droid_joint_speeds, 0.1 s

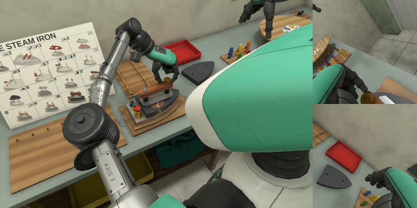R joints 108 101 -53 123 92 -95 32, 381 -415 303, 0 0 -100, 98 -20 0, 96, tips 15 -12 123, 21 106 124, 4 106 125, -13 107 122, -28 104 102. L joints 101 0 -76 54 118 -87 -69, 499 -137 150, -3 -5 -100, 58 81 -6, 19, tips 15 -23 125, 15 -70 125, 7 -43 74, -9 -40 66, -21 -39 60. Torso joints 172. Base. Camera 73 240 655, 53 -41 -75, -63 -78 -2

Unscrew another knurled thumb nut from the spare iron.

[0.00, -0.01, 0.00, 0.00, 0.00, 0.00, 0.01, 0.00, 0.000, 0.000, 0.000, 0.000, 0.000, 0.000, 0.000, 0.000, 0.000, 0.000, 0.000, 0.000, 0.000, 0.000, 0.000, 0.00, -0.03, 0.01, -0.08, 0.00, -0.02, -0.04, 0.81, 0.000, 0.000, 0.000, 0.000, 0.000, 0.000, 0.000, 0.000, 0.000, 0.000, 0.000, 0.000, 0.000, 0.000, 0.000, 0.000, 0.000, 0.000, 0.00]
